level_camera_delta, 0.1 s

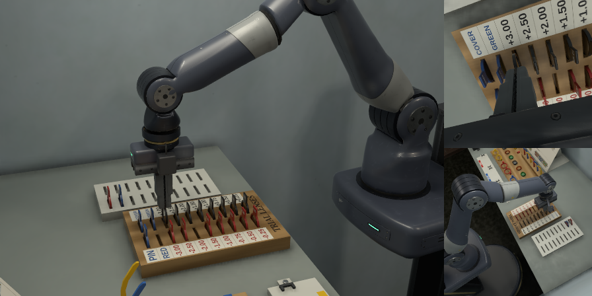R -111 529 923, -1 100 0, 95 1 32, 2. Camera 609, 0 41 91, 100 0 0

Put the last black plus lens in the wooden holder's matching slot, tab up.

R499514500500500500498
